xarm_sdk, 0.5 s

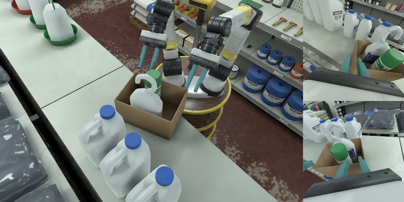R 489 -284 1445, 80 -20 -57, -25 -97 0, 36. L 582 -96 1438, 74 -34 -58, -42 -91 0, 26. Camera 1190 -211 2075, -64 -4 -77, -8 100 1
right.set_servo_cartesian([488.9, -283.9, 1444.7, -179.7, -55.1, -14.5])
right.set_gripper_position(280)
left.set_servo_cartesian([581.6, -96.2, 1438.5, 180.0, -54.7, -24.7])
left.set_gripper_position(197)

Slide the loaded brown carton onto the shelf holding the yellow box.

right.set_servo_cartesian([516.5, -340.0, 1437.8, -179.8, -52.3, -20.7])
right.set_gripper_position(201)
left.set_servo_cartesian([599.3, -119.1, 1438.5, 180.2, -52.4, -20.6])
